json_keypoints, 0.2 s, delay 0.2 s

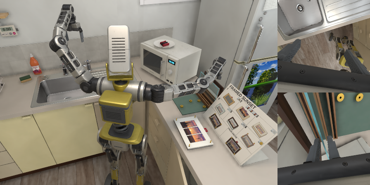R 512 -576 175, 25 15 -95, -47 88 2, 19. L 340 442 500, 0 0 -100, 0 -100 0, 110. Base. Camera -829 -325 1007, 77 19 -60, 23 -97 -1
{"right": {"points": [481.8, -594.2, 289.4, 521.5, -593.2, 174.5, 503.3, -558.6, 175.2]}, "left": {"points": [339.7, 442.2, 619.7, 339.8, 377.2, 499.7, 339.8, 507.2, 499.7]}, "base": [0.0, 0.0, 0.000]}

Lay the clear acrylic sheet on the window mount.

{"right": {"points": [481.7, -594.3, 292.4, 517.1, -584.9, 177.7, 507.6, -567.0, 178.0]}}
